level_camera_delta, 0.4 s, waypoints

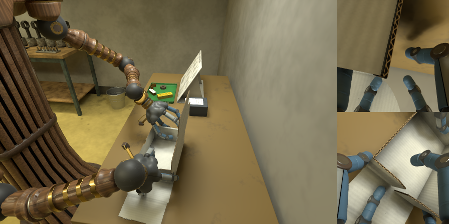R -85 617 493, 7 76 64, 98 8 -20, 162, tips 0 -67 184, 60 0 179, 0 115 174, -38 1 178. L 32 592 742, 71 67 -20, -43 64 64, 76, tips 0 47 179, 47 0 179, -1 -49 179, -47 0 179. Base. Camera 659, 0 55 84, 100 1 0

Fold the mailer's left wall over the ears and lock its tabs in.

R501507500502501500483t500517499i500500500m499484506r484493503 L501513503503499504485t500500500i500501500m509536486r500500500 B500500500
